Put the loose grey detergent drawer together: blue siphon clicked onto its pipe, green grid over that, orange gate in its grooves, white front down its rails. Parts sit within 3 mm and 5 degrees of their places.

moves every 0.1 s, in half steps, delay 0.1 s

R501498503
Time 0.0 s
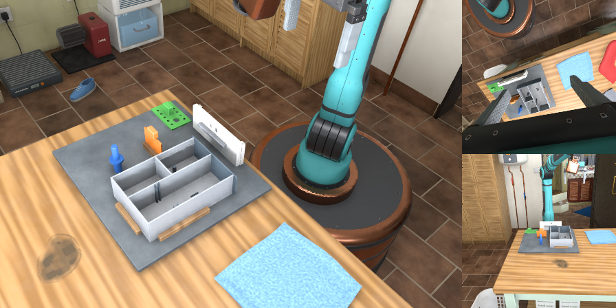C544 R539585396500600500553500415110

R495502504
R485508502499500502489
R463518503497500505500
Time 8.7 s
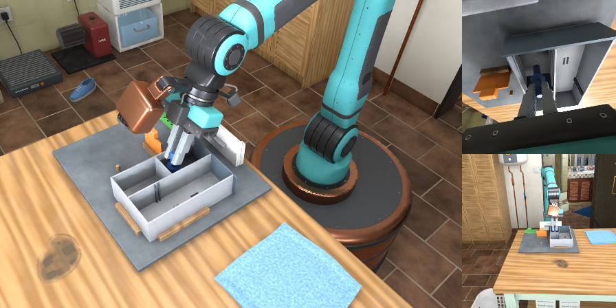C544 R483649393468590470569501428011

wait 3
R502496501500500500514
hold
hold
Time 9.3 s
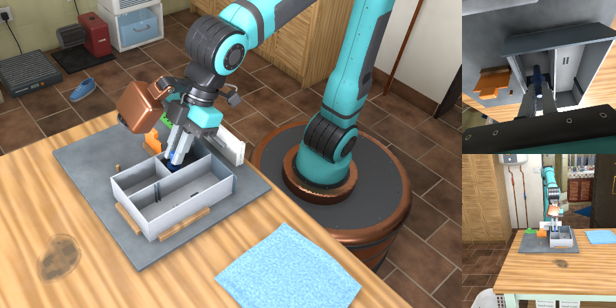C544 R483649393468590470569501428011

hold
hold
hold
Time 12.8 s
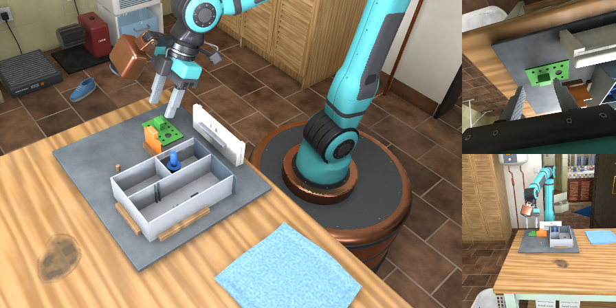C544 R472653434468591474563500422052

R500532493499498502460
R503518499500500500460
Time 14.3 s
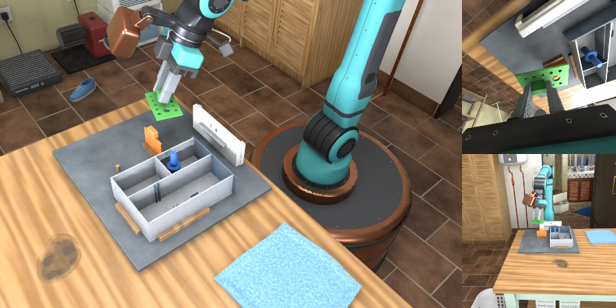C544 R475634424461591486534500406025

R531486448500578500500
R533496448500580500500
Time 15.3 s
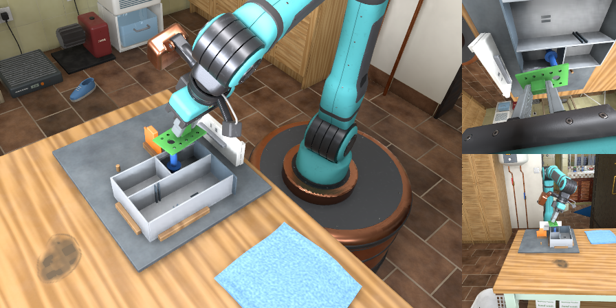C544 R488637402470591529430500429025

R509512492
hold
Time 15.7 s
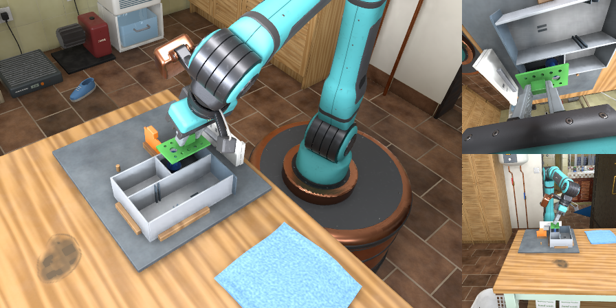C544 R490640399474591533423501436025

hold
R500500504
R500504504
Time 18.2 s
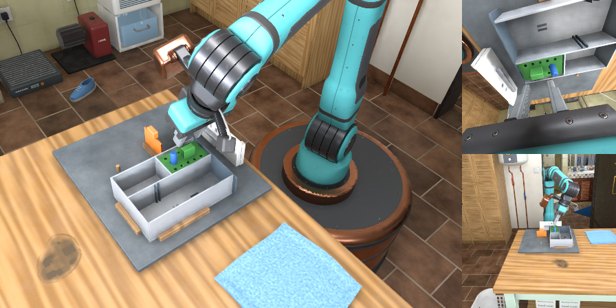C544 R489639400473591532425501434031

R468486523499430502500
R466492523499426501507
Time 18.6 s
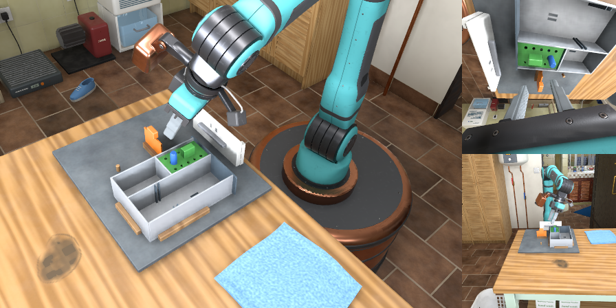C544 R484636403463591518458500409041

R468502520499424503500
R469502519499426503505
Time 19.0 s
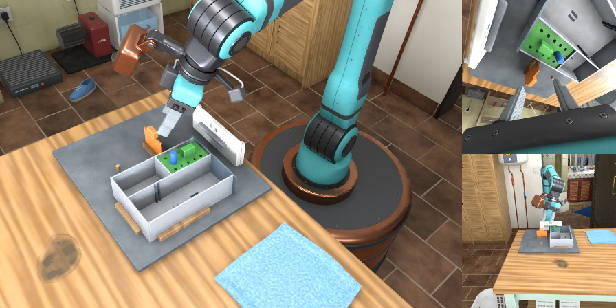C544 R478637406458591500501501400052

R473508522498424502500
R475512521498428502500
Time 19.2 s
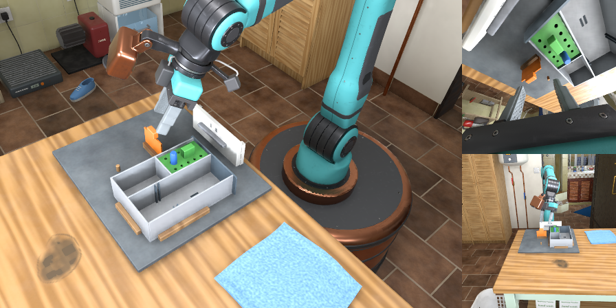C544 R476638408459591490524500403052

R477518518498432502500
R481520515498446501500
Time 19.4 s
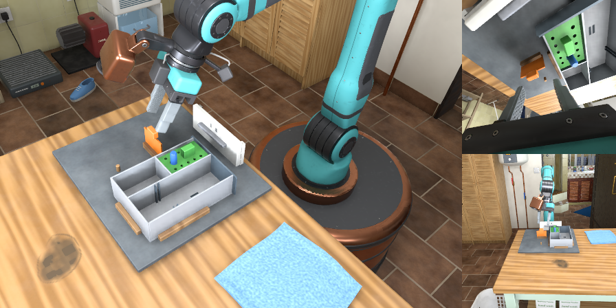C544 R473639410462591481544500410052

R487520512499462502500
R495516506500478500500
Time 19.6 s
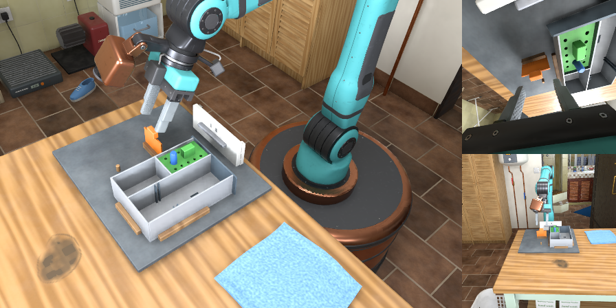C544 R471641411465590475558500419052

hold
hold
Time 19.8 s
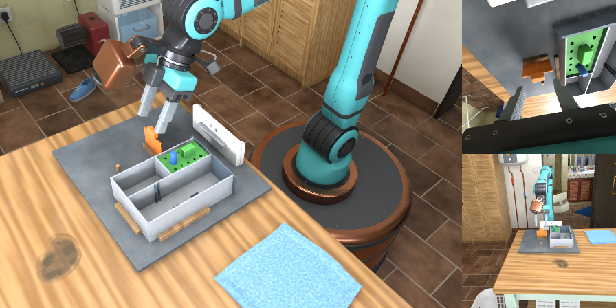C544 R471642411467590473563500422052

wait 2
R502504501
R502510501
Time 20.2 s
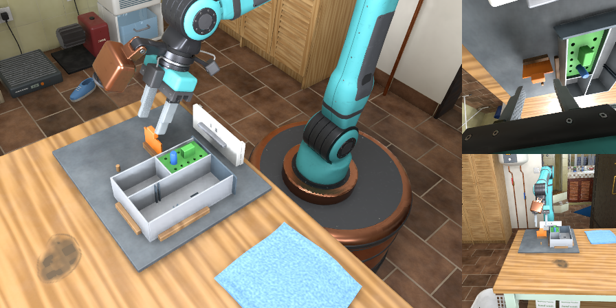C544 R471643411467590473563500423052

R502522501
R502528501
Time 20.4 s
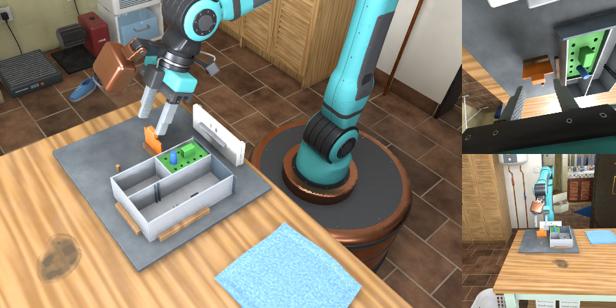C544 R471644411467590473563500423052

R502526501
R502520501
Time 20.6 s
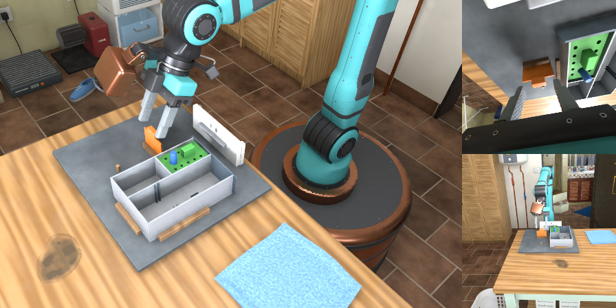C544 R471646411467590473563500423052

R502510501
hold
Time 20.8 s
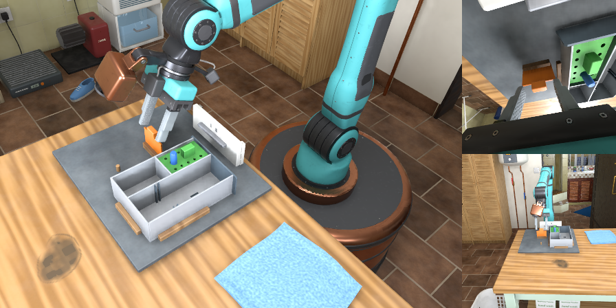C544 R471648411467590473563500423052

hold
R502498501499500502460
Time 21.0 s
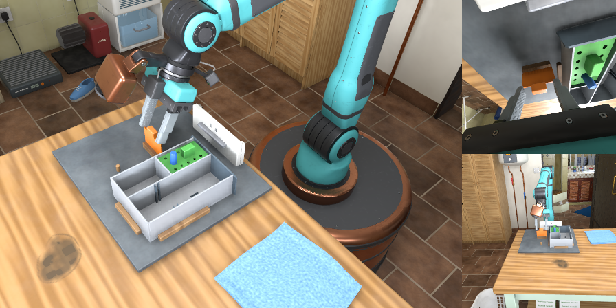C544 R471649411467590473563500423052

R502498501499500502460
R502498501500500500460
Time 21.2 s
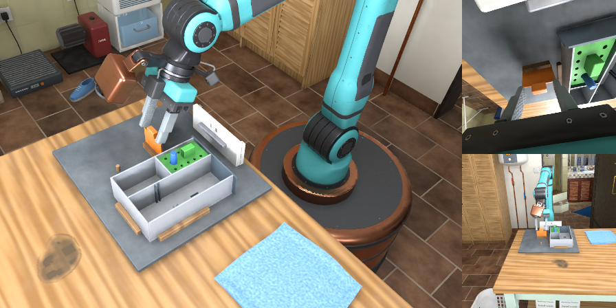C544 R471649411467590473563500423040

hold
R502496501
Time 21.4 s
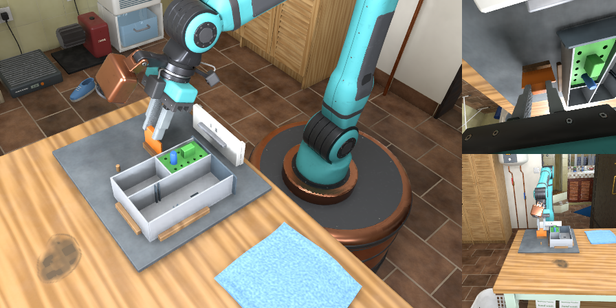C544 R471649411466590473563500423025

R502484501
R502468501
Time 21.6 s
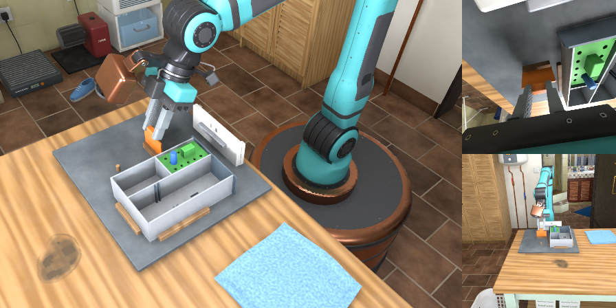C544 R471649411467590473563500423025

R503440499
R505418492
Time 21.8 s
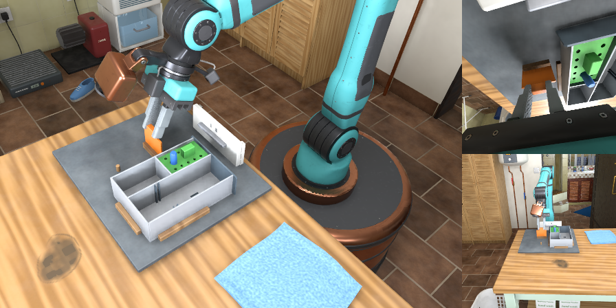C544 R471647411467590473563500423025

R512402470
R517400442
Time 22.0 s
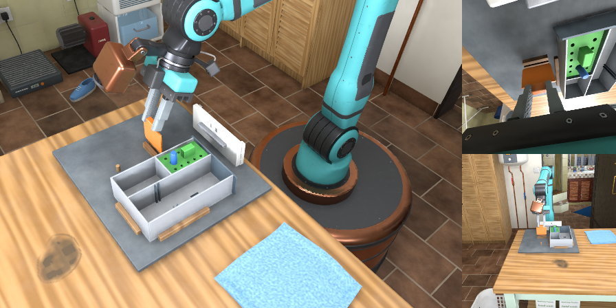C544 R471641411467590473563500423025

R526420413
R532446392
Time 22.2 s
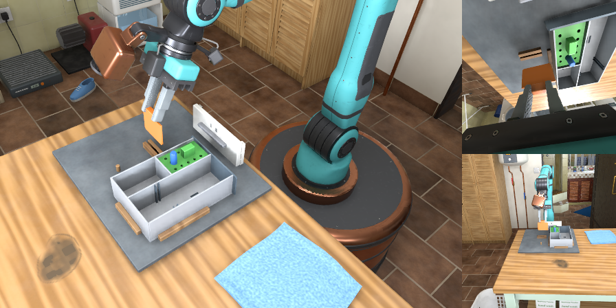C544 R472632407467590473563500423025

R536476378
R535498376
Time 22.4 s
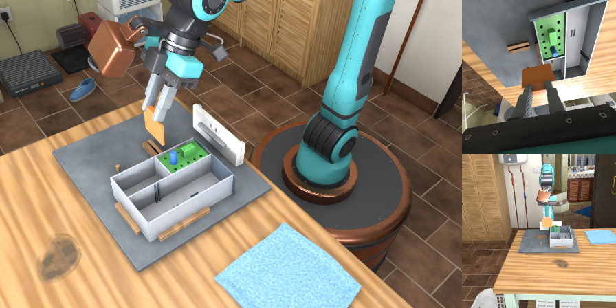C544 R475627398467591473563500422025

R535518383
R531532397
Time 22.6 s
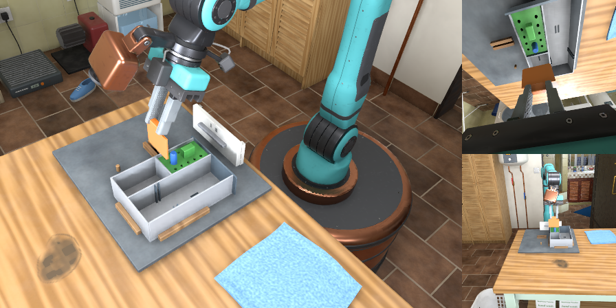C544 R478626387467591474563501422025

R524536428
R515532457
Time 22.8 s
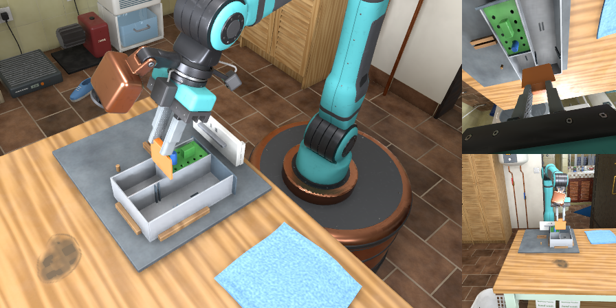C544 R480629378467591474563501422025

R506520483
hold
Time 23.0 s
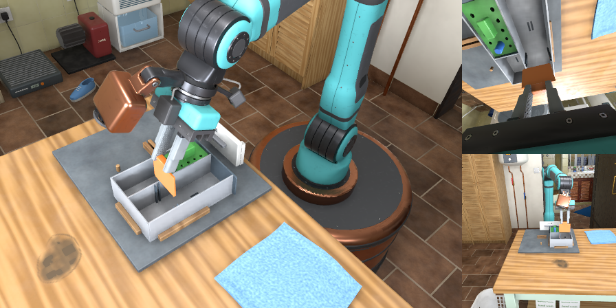C544 R482632373467590473563500422025

hold
hold
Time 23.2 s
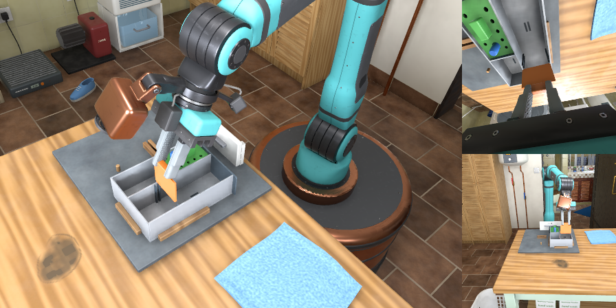C544 R482633372467590473563500423025

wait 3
R501496506
hold
hold
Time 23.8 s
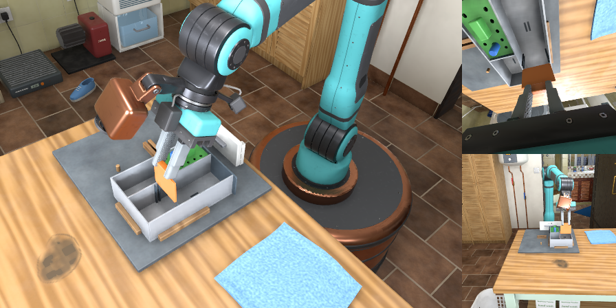C544 R482633372467590473563500423025

hold
hold
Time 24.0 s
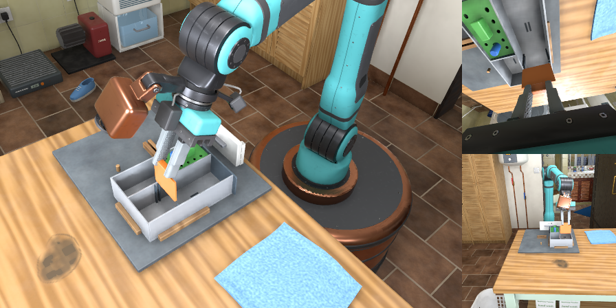C544 R482633372467590473563500423025

R502502501
R502506501498500499500
R502512501
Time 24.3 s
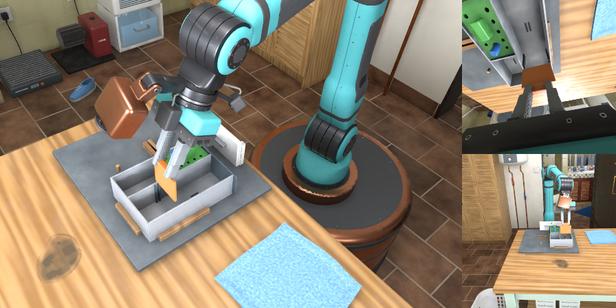C544 R482633372467590473563500423025

R501514503
R501522503
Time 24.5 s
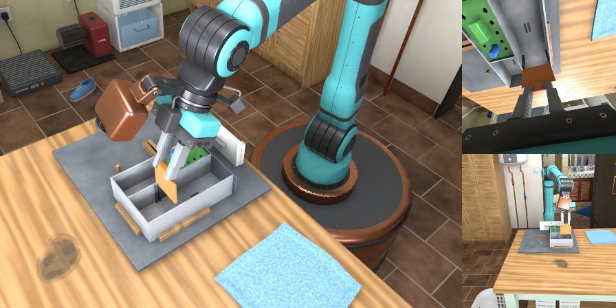C544 R482635372467590472563499423025

R501528503
R502538501
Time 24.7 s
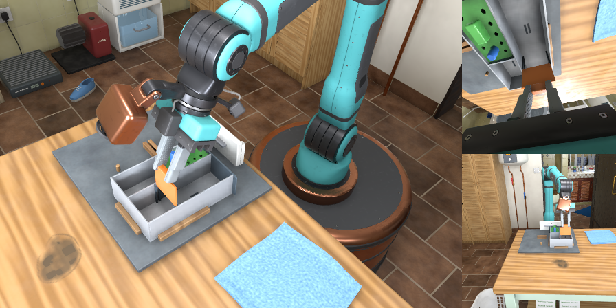C544 R482637372467590472563499423025

R502542501
R502544501
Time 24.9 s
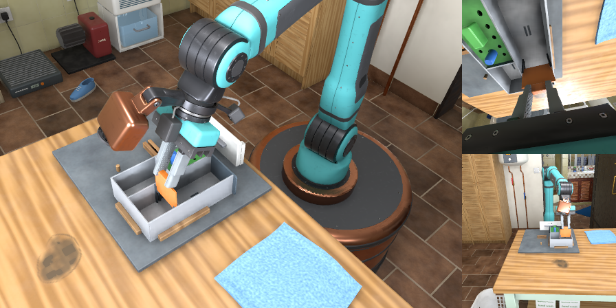C544 R482640372467590472563499423025

R501540503
R501532503
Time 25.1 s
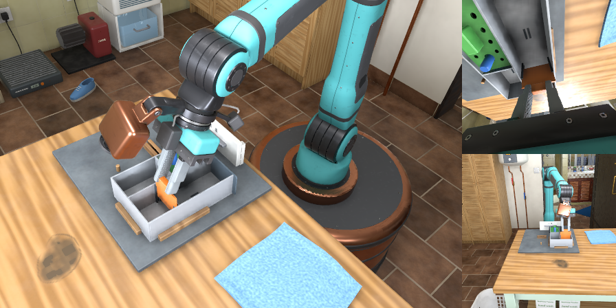C544 R482644372467590472563499423025

R501520503
R501510503
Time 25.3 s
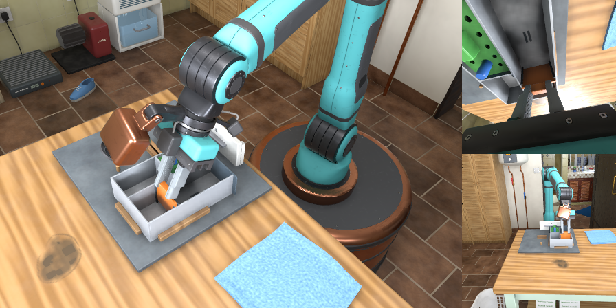C544 R482647372467590472563499423025

hold
hold
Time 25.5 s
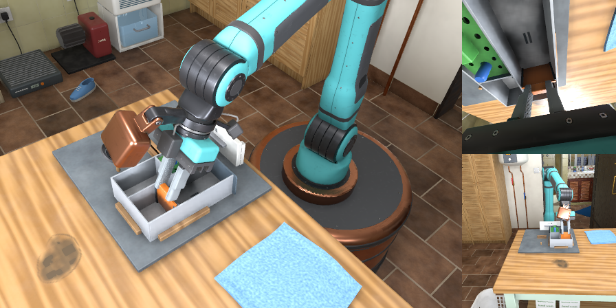C544 R482648372467590472563499423025

R502502501500500500515
hold
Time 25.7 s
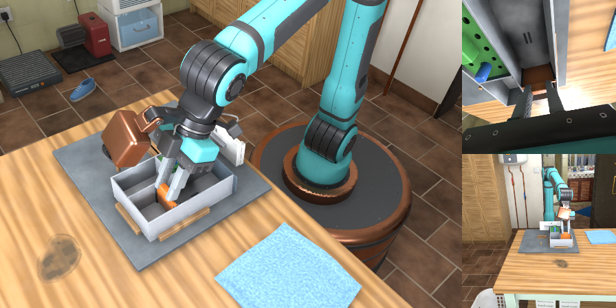C544 R482648372467590472563499423028

hold
hold
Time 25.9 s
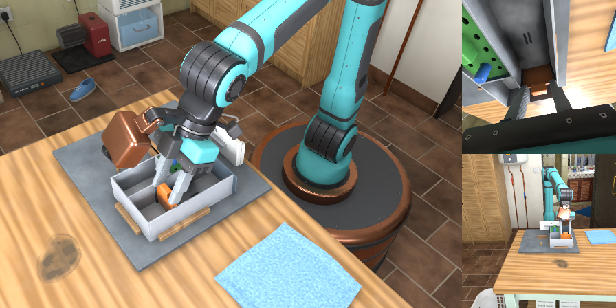C544 R482648372467590472563499423040

R501496503
R501486503
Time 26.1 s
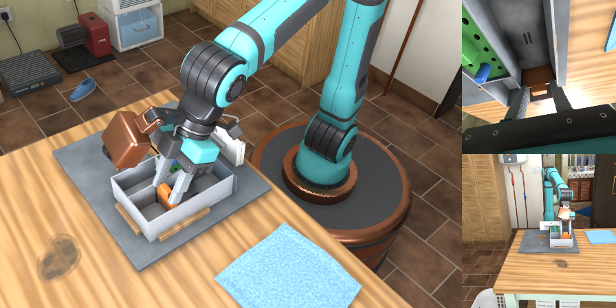C544 R482648372467590472563500423040

R501470503
R502440501
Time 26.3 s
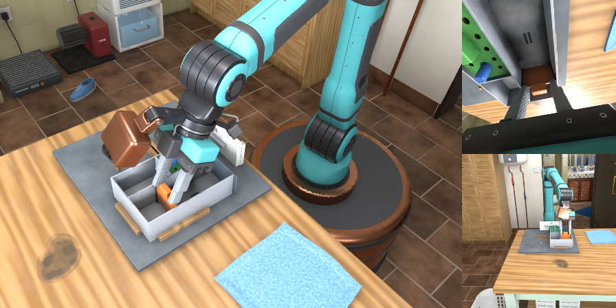C544 R482648372467590472563499423040

R503420507500504500500
R511416528501524498500
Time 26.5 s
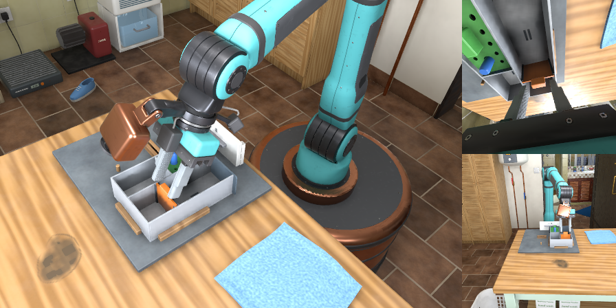C544 R482643372467590472563499423040

R520432555501548498500
R529454574501568498500
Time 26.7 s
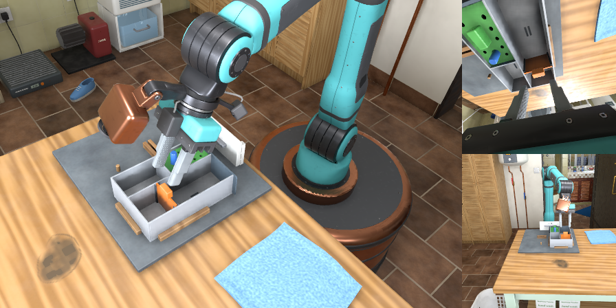C544 R483636374466591475558499418040

R531474584500576500500
R533488586500578500500
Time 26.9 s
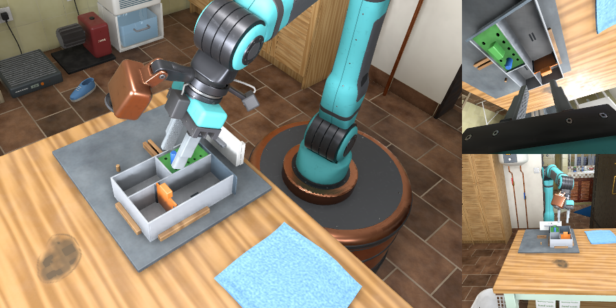C544 R485632381462591482540499408040

R534496586502578498500
R535500586502578498500
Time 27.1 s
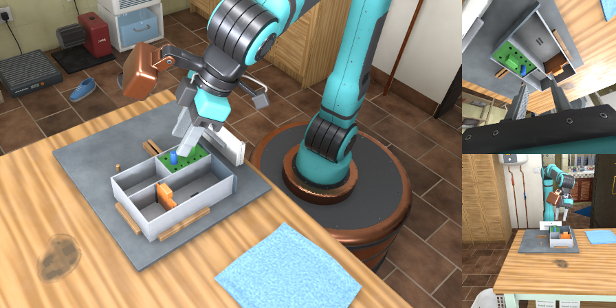C544 R488631388459591491517498402040

R537506586502578498500
R539512586502578498500
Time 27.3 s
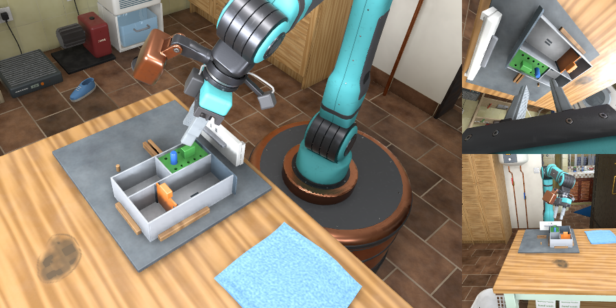C544 R491631395459591501494499400040

R540514587501578498500
R540522586504578499500
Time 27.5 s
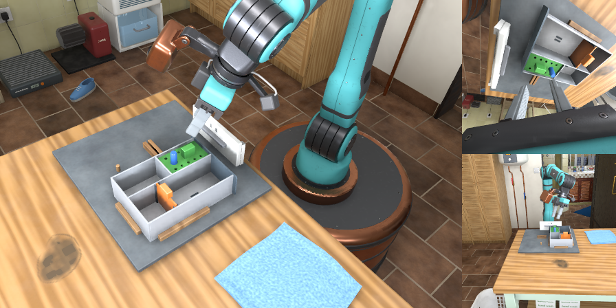C544 R494632402460591510472498404040

R540528583504578498500
R538536576503572498500
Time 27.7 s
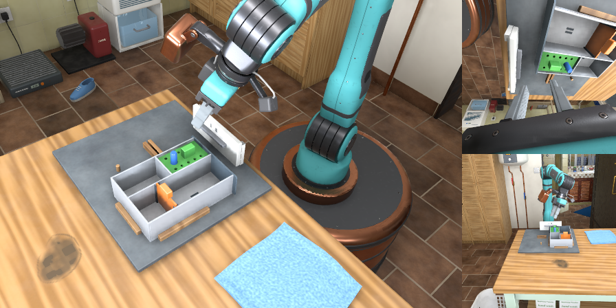C544 R498634409464591519450499413040

R534542565500562497500
R525540546501542499500
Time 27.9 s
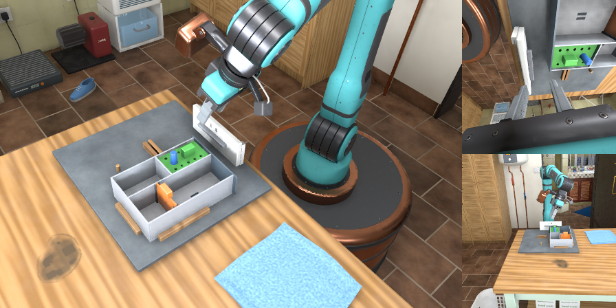C544 R501637416469591527433499426040

R516536528501524498500
R508522513501510498500
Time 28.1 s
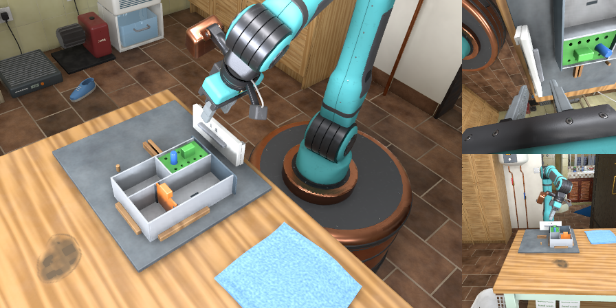C544 R503641420473592530424499435040

hold
R501502503
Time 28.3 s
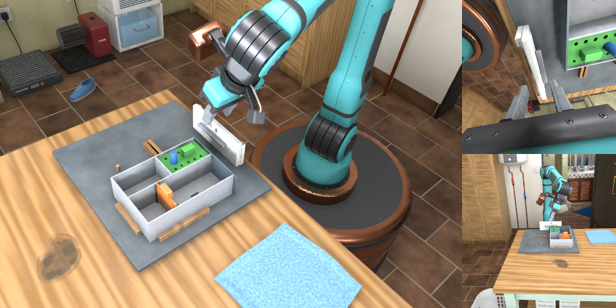C544 R503643420474592531423500437040

hold
hold
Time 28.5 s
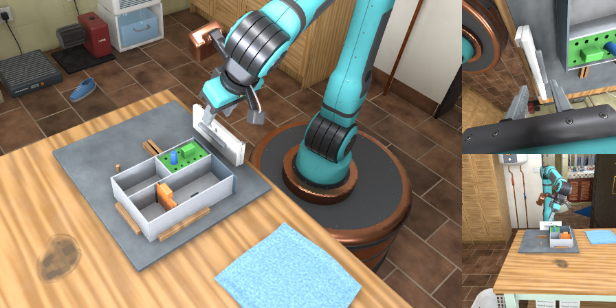C544 R503643420475592531423500437040

hold
R502504501
R502510501
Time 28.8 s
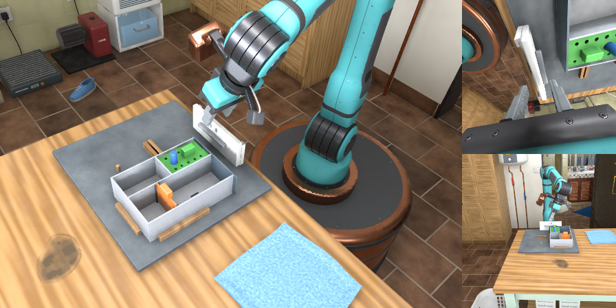C544 R503644420475592531423500437040

R502514501
R502516501
